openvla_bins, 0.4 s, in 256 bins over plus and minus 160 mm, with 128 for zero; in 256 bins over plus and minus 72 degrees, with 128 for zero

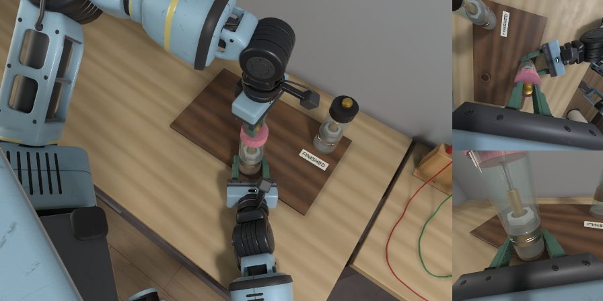R 59 27 817, 1 -73 68, 100 1 0, 57. L 59 -50 674, -1 47 88, -58 72 -38, 21. Base. Camera 774, 1 -46 -89

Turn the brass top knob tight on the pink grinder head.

128 128 128 128 128 128 107 128 129 129 128 153 177 0 128 128 128
